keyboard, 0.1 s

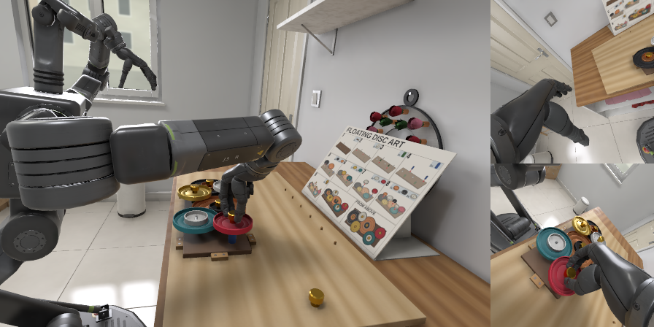R -7 272 538, 0 100 -1, -51 1 86, 18, tips 14 30 124, 24 63 125, 6 64 126, -9 40 60, -21 39 54. L -413 23 1060, 0 100 0, -89 0 -46, 96, tips 15 12 123, 21 -106 124, 4 -106 125, -13 -107 122, -28 -104 102. Base. Camera 372, 2 27 96, 100 -7 0

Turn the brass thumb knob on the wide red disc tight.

R> e11 x15 ring 0 1 -2 little 0 1 -1
